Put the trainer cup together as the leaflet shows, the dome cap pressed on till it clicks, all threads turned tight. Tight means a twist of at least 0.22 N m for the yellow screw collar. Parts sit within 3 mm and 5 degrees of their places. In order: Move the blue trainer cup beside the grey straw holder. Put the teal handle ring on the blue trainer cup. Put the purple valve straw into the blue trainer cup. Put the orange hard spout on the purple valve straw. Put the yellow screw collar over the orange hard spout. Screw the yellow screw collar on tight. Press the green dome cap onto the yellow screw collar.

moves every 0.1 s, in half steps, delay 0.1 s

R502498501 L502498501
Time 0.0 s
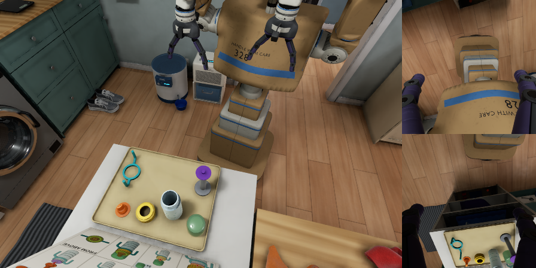C553 R490611419500600500590500456126t500426646i500574647e484544476 L562604408500600500410500544126t500575646i500426647e619541416

R502492501e496500491 L503492502
R502478504e489492484 L502478504e501480503
R502460504e491476488 L502460504e500464507
R502448504e505460491 L503448502e499454513
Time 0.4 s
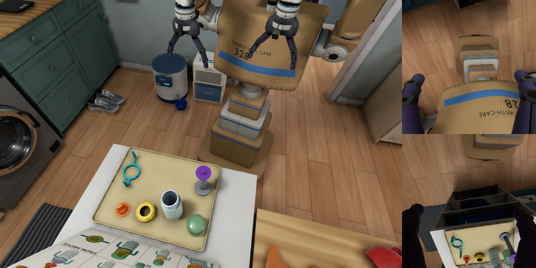C553 R490608419500600500590500456126t500426646i500574647e483544474 L562601408500600500410500544126t500575646i500426647e619539417

R503442502e515454495 L502444501e499452518
R503448502e512456496 L502448501e499454513
R503456499e506460494 L502456501e499458506
R501466498e496464495 L502466501e501460494
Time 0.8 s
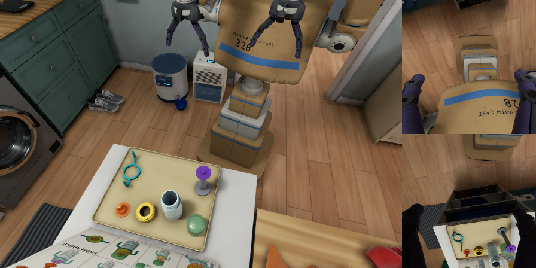C553 R491597419500600500590500456126t500426646i500574647e484535474 L562590408500600500410500544126t500575646i500426647e619529420

Re490476497 L502482501e502472489
hold
R501498503 L502498501
hold
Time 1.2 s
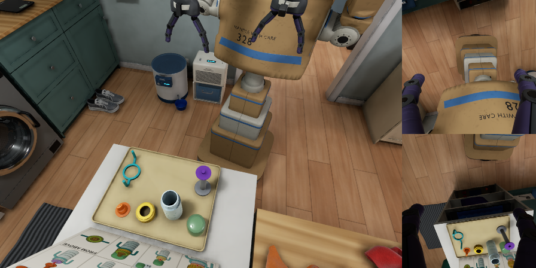C553 R490594419500600500590500456126t500426646i500574647e483529473 L562588408500600500410500544126t500575646i500426647e620523419

hold
hold
B502498501
B508494503
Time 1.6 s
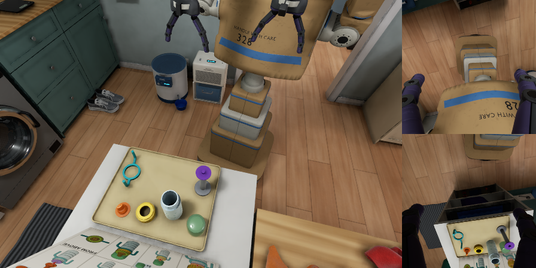C553 R490594419500600500590500456126t500426646i500574647e483529474 L562587408500600500410500544126t500575646i500426647e620523419

B514489506
B521484509
B527479512
B533475514
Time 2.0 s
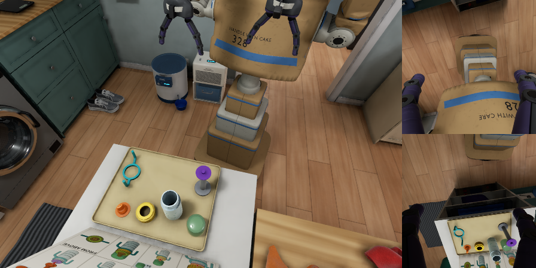C553 R486594415500600500590500457126t500426646i500574647e477529469 L558587405500600500410500543126t500575646i500426647e614523417

B537471516
B542468518
B546465519
B547464520
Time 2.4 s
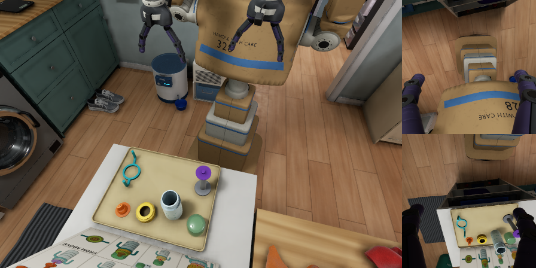C553 R469594400500600500593500462126t500426646i500574647e460529456 L541587394500600500407500538126t500575646i500426647e600523410

B549463521
B550462521
B548463520
B547464520
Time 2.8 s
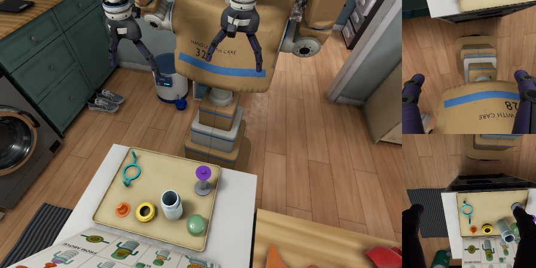C553 R451594382500600500595500468126t500426646i500574647e439529438 L523587380500600500405500532126t500575646i500426647e581523400

B545465519
B541468518
B537471516
B533475514
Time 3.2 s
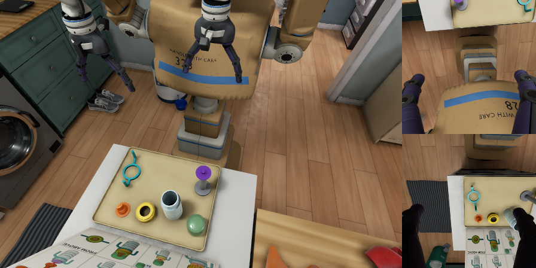C553 R437594367500600500596500472126t500426646i500574647e421529420 L510587369500600500404500528126t500575646i500426647e565523390

B526480511
B520485509
B514490506
B507494503
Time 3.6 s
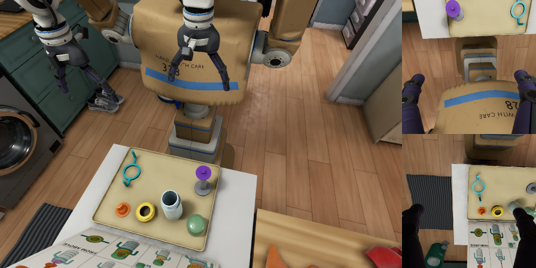C553 R428594355500600500597500476126t500426646i500574647e410529408 L500587360500600500403500524126t500575646i500426647e555523384

hold
hold
hold
hold
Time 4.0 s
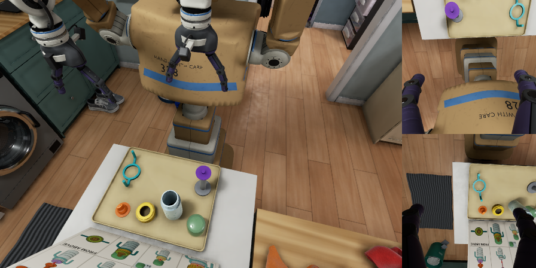C553 R427594355500600500597500476126t500426646i500574647e408529406 L500587359500600500403500524126t500575646i500426647e554523382

R506524494500494500500t500502500i500498500e492506493 L494516480502492501500t500498500i500502500
R511552490500486500500t500512500i500488500e477518479 L487534459501482503500t500488500i500512500
R515578483500474500500 L479554438502466504500t500488500i500512500
R520592479498464499500t500510499i500489499 L475562426503452507500t500490500i500511500
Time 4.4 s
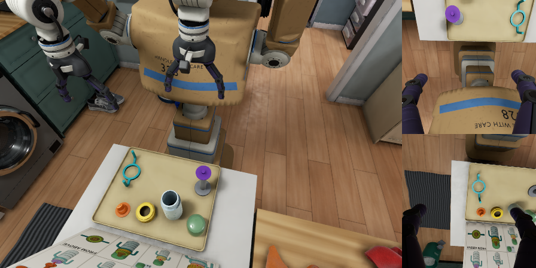C553 R428599353500600500598500481123t500430647i500569647e406531405 L498591355499600501402499518124t500570646i500430647e552525378

R520602479498456499500t500507499i500490499 L472568420505440508500t500493500i500511500
R521602480498450499500t500506500i500489500 L472568422505434508500t500494500i500511500
R521604480498446499500t500505500i500488500 L473570421508428507500t500495500i500511500
R522604479498446499500t500506500i500494500 L473568421509424508500t500494500i500511500
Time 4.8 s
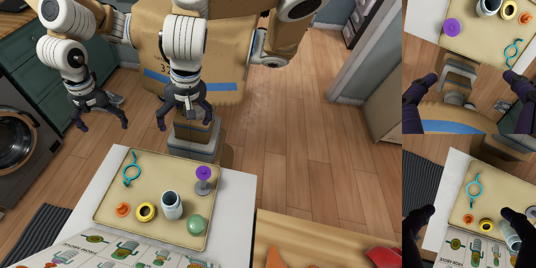C553 R432623348500600501599500515093t500443646i500553647e402540395 L491607337494600504404495472093t500557646i500447647e547535364

R520602479498452499500t500507500i500495500e514548450 L473568421509426508500t500493500i500511500
R520602479498456499500t500508500 L473570421510426506500t500492500i500504500
R518590483498466499500t500502501i500489500 L473568421511432505500t500492500i500505500
R513576487497478501500t500501500i500499500 L472566422510442503500t500492500
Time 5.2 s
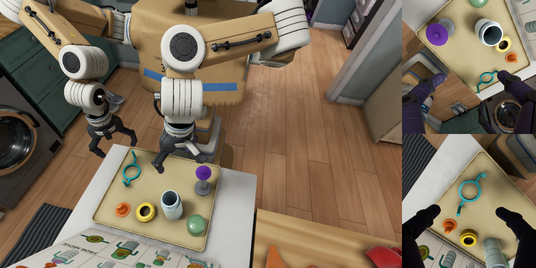C553 R436645343500600501588499547078t500451646i500547647e404550384 L486621320487599508431497428075t500548646i500457647e540548352

R507560492497490501500t500502500 L474562431507456504500t500502500i500504500
R503542499 L479556445505470503500t500494499i500516497
R503522502 L488548469501484503500t500500499i500501500
L496538488t500488499i500512498
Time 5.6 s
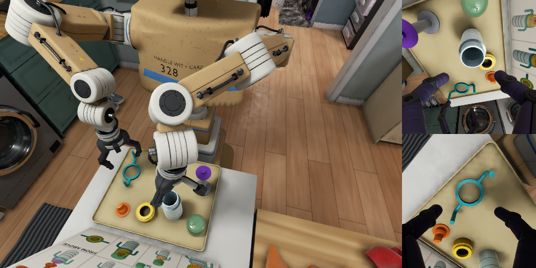C553 R438657341500600500585500553075t500453646i500545647e406558378 L481635306483598510454501411060t500543646i500467646e527564349

L501522498497498501500t500498500i500492501
hold
hold
Lt500502500
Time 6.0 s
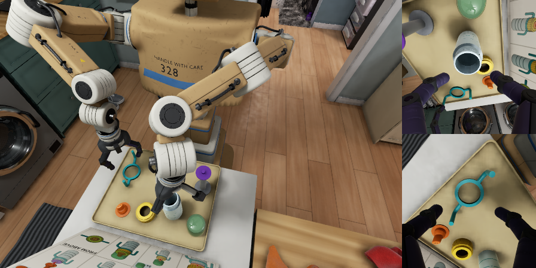C553 R438657341500600500585500553076t500453646i500546647e406559378 L480639305483598509456500410061t500539646i500462647e526569348

Li500499500
hold
R501496503 L506496506
R502494504 L506496509
hold
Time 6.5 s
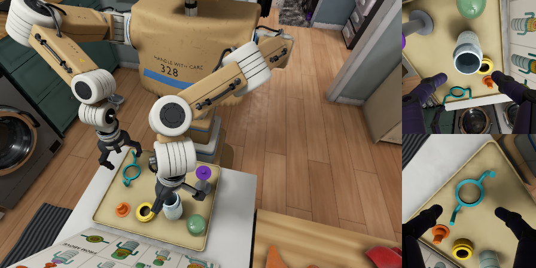C553 R438657341500600500585500553076t500453646i500546647e406559378 L480639305483598509456500410064t500541646i500460647e526568348

hold
hold
L504520505
R501498503 L504540505
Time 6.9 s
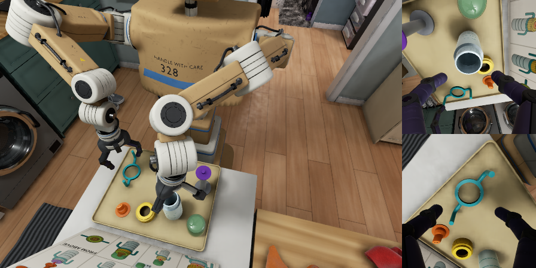C553 R438656342500600500585500553076t500453646i500546647e406558378 L480638305483598509456500410064t500541646i500460647e527568348

L504546505
L504538505
L504530505
L504524505
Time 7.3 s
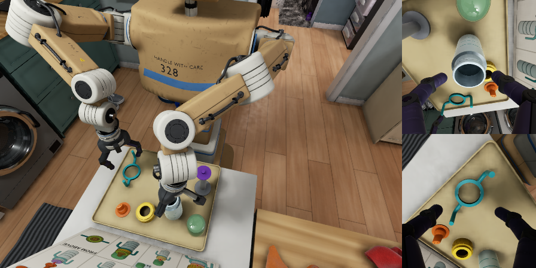C553 R438657342500600500585500553076t500453646i500546647e405558378 L480648306483598509456500410064t500541646i500460647e528572345

L502512504
hold
hold
Lt500495500i500505500
hold
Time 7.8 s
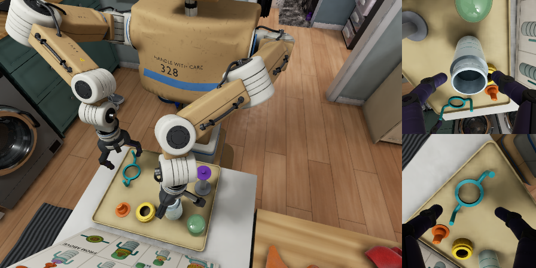C553 R438657342500600500585500553076t500453646i500546647e405558378 L480651306483598509456500410064t500541646i500460647e529574344

Lt500495500i500505500
Lt500495500i500505500
Lt500495500i500505500
Lt500495500i500505500
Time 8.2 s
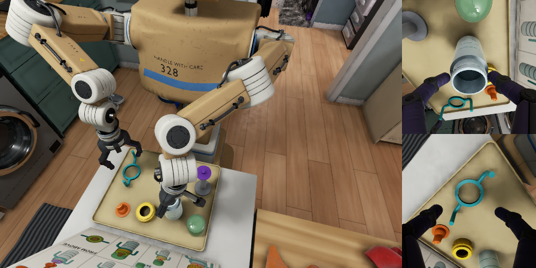C553 R438657342500600500585500553076t500453646i500546647e405558378 L480650306483598509456500410054t500535646i500465647e529574344

Lt500495500i500505500
Lt500498500i500504499
L504498505t500494499i500510498
Lt500490498i500516496
Lt500489497i500517496
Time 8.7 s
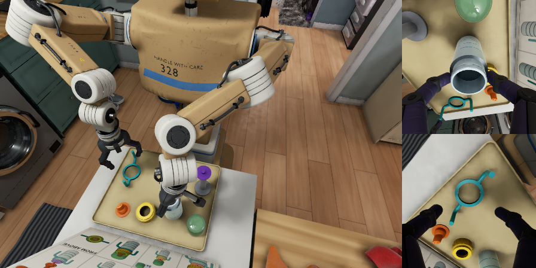C553 R438657342500600500585500553076t500453646i500546647e405558378 L480650305482598509456500410046t500532646i500469647e529574344

L504492505t500487497i500518496
L504486505
L504476505t500488497
L504468509
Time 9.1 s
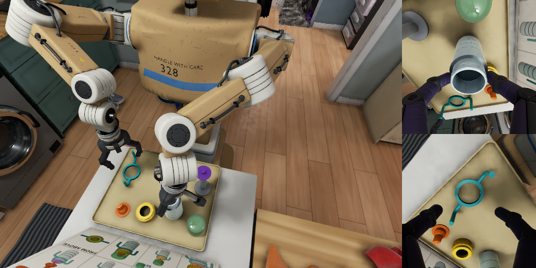C553 R438657342500600500585500553076t500453646i500546647e405558378 L481649305483598509456500410044t500531646i500469647e529573344

L508472521500496500500
L514482534500492500500
L522492553500486500500
L526496572501480498500e581486474
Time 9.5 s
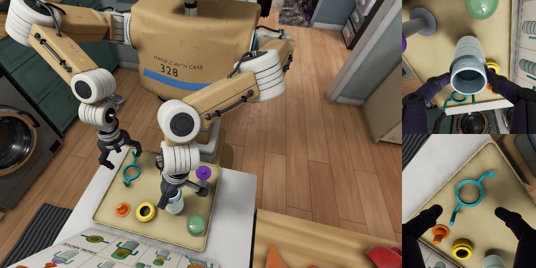C553 R438657342500600500585500553076t500453646i500546647e405558378 L481645309482598508458500409044t500531646i500469647e534569343

L529496590500472500500e583490478
L531494596502466501500e574488486
L532496594502466501500e558490493
L528498585503470499500
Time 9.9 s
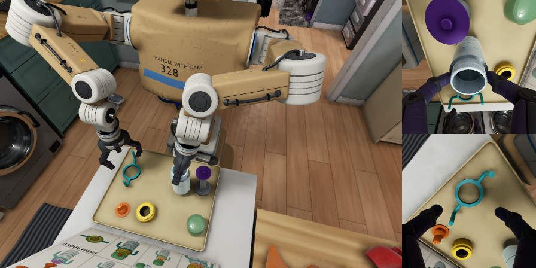C553 R438657342500600500585500553076t500453646i500546647e405558378 L487644325481598503476499403044t500531646i500469647e551566339

L521502569503478499500
L516504552503486499500
L511512532
L505518519
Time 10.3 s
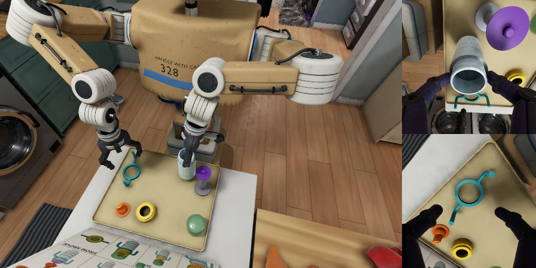C553 R438657342500600500585500553076t500453646i500546647e405558378 L491645340480598500493499400044t500531646i500469647e558566338

L501512510503500499500
L501502505
hold
hold
hold
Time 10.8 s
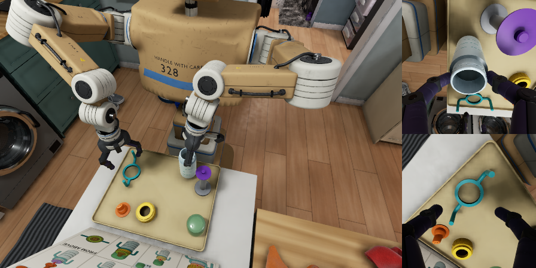C553 R438657342500600500585500553076t500453646i500546647e406558378 L492647341480598501493500400044t500531646i500469647e558567338

hold
L500498500
L498498499
hold
hold
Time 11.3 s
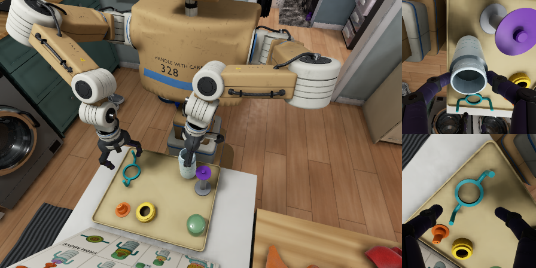C553 R438657342500600500585500553076t500453646i500546647e406558378 L491647341480598501493500400044t500531646i500469647e558567338

hold
L501504503
L501510503
L501512503
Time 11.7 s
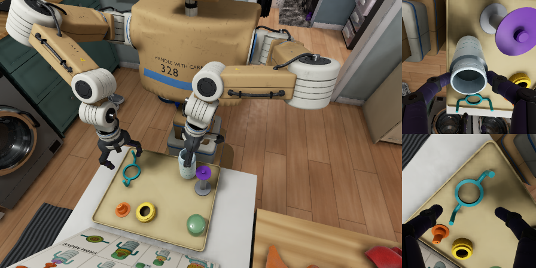C553 R438657342500600500585500553076t500453646i500546647e406558378 L491648341480598502493500400044t500531646i500469647e557568338

L501512503t500491498i500513497
Lt500497499i500505499
Lt500501500i500499500
L502498501t500503500i500497500
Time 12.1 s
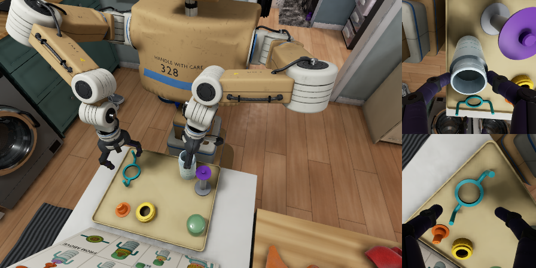C553 R438657342500600500585500553076t500453646i500546647e406558378 L491651341480598502493500400045t500531646i500469647e557569337

Lt500505500i500495500
Lt500509500i500491500
Lt500507500i500493500
Li500496500
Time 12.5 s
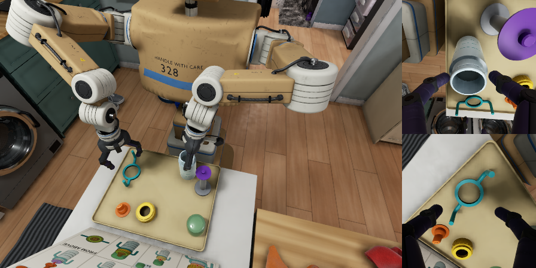C553 R438657342500600500585500553076t500453646i500546647e406558378 L491651341480598501493500400056t500537646i500464647e557569337

L501492503t500501500
L501468503
L502444501501498503500t500506500i500494500
L506438494504492512500t500507500i500492500
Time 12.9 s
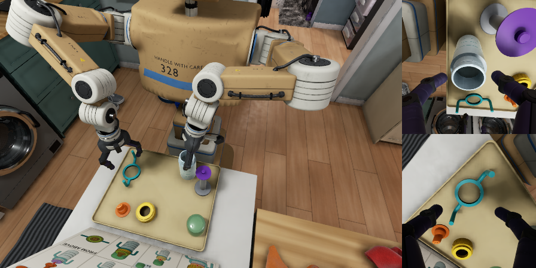C553 R438657342500600500585500553076t500453646i500546647e406558378 L491647341480598501494500400064t500541646i500460647e557568337

L511446486510484522500t500506500
L515458483516478531500
L515470483520476533500
L513476487521476534500
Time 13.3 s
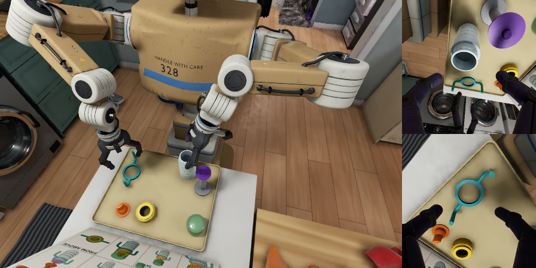C553 R438657342500600500585500553076t500453646i500546647e405558378 L493637338463593506505508400078t500548646i500453647e570567338

L512478488523476535500
L511480490524478533500
L509480489525478532500
L509480489529480534500
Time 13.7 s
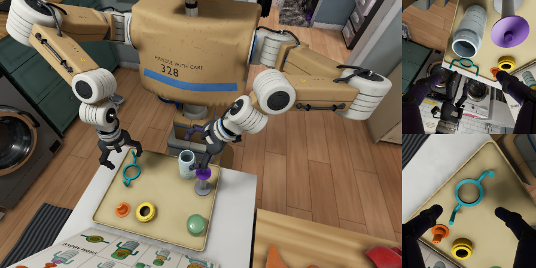C553 R438657342500600500585500553076t500453646i500546647e405558378 L495632335441580512517527405079t500548646i500453647e588577339

L509482489529480534500e563544524
L508482491530482532500e552544522
L507482492530484532500e545550523
L508482491531486533500e540546522
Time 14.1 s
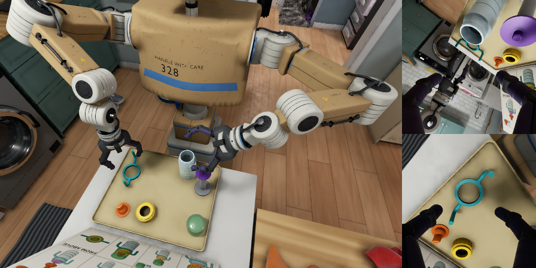C553 R438656342500600500585500553076t500453646i500546647e405558378 L496628333422561517521550416079t500548646i500453647e601586344

L508484491534488532500e531544519
L507480488534488532500
L506480490535490531500
L506480490535492531500
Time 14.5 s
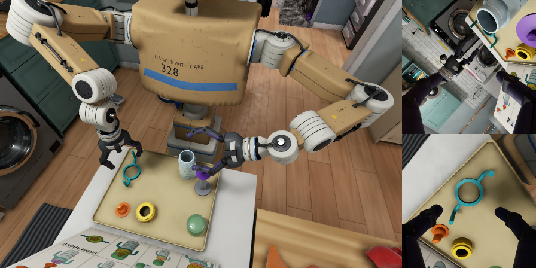C553 R438656342500600500585500553076t500453646i500546647e405558378 L498624330409537521514572432079t500548646i500453647e608595349

L506480490535494531500
L507478488533496530500
L508476486533498527500
L505478489524500522500
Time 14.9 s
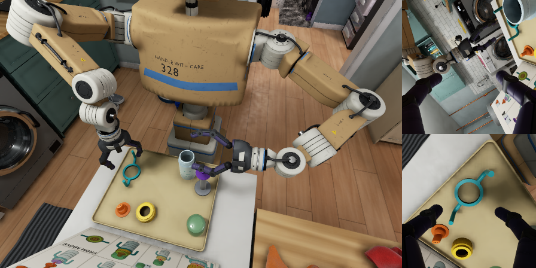C553 R438657342500600500585500553076t500453646i500546647e405558378 L499620328404515523501587450079t500548646i500453647e611603352

L502480492517500515500
L500486496509500508500
hold
L498498503
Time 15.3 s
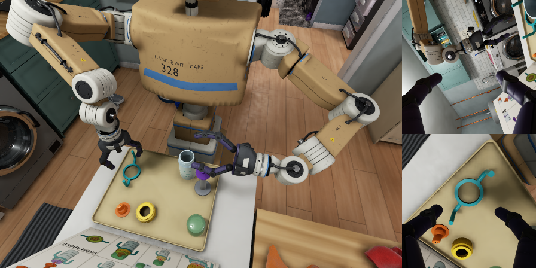C553 R438657342500600500585500553076t500453646i500546647e405558378 L501616325403501524491592463079t500548646i500453647e610608353

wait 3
L498496503
L497496505
hold
hold
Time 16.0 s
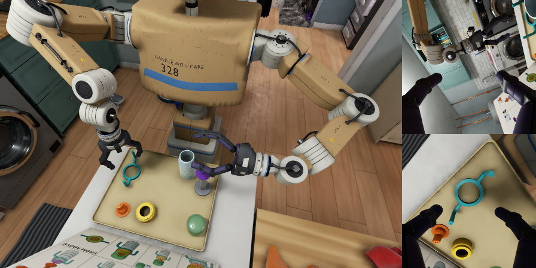C553 R438657342500600500585500553076t500453646i500546647e406558378 L500616325403500524491592463079t500548646i500453647e610608353

hold
R498520503
R496544502
R496562502
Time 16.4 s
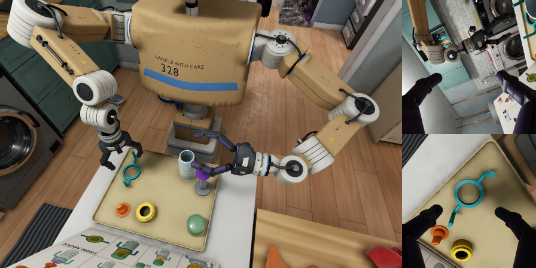C553 R438658342500600500585500553076t500453646i500546647e405559378 L500616325403500524491592463079t500548646i500453647e610608353

R498564503e499556478
R500558504
R499544502
R499530502
